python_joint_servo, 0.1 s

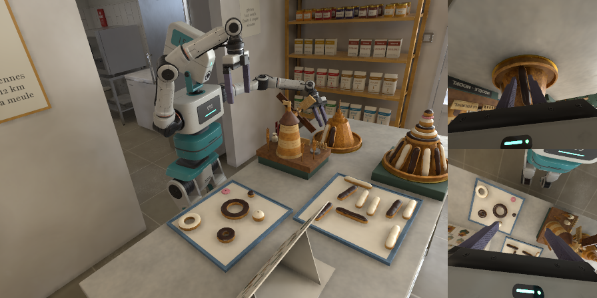R joints 158 10 -136 57 -23 111 -149, 416 -146 466, 0 0 -100, 0 100 0, 128. L joints 92 66 -104 47 -44 64 113, 595 533 77, 49 -39 -78, 59 81 -3, 32. Torso joints 375. Base. Camera 993 -1116 822, -51 72 -47, 84 53 -11
right.servo_j([2.762, 0.172, -2.377, 1.002, -0.409, 1.939, -2.597])
right.gripper.move(0.128)
left.servo_j([1.602, 1.148, -1.814, 0.817, -0.773, 1.115, 1.977])
left.gripper.move(0.032)
torso.move(0.375)
base.move(0.000, 0.000, 0.000)

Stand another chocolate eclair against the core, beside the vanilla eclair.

right.servo_j([2.762, 0.171, -2.377, 0.997, -0.409, 1.942, -2.599])
left.servo_j([1.744, 1.209, -1.859, 0.903, -0.840, 1.164, 2.041])
torso.move(0.373)
